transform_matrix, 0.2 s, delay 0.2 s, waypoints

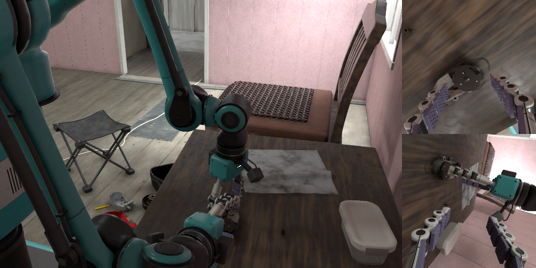R 587 58 649, 8 93 -35, 4 35 94, 65. L 541 208 550, -5 1 -100, -33 -95 0, 74. Camera 724 -502 1117, -29 85 -45, 95 32 0
right matrix: -0.996 0.038 0.081 0.587 0.090 0.350 0.933 0.058 0.007 0.936 -0.352 0.649; gripper: 0.065
left matrix: 0.944 -0.326 -0.050 0.541 -0.326 -0.945 0.014 0.208 -0.052 0.003 -0.999 0.550; gripper: 0.074

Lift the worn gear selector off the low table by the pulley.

right matrix: -0.995 0.052 0.084 0.586 0.097 0.347 0.933 0.057 0.019 0.937 -0.350 0.650; gripper: 0.064
left matrix: 0.944 -0.326 -0.050 0.537 -0.326 -0.945 0.014 0.216 -0.052 0.003 -0.999 0.517; gripper: 0.070
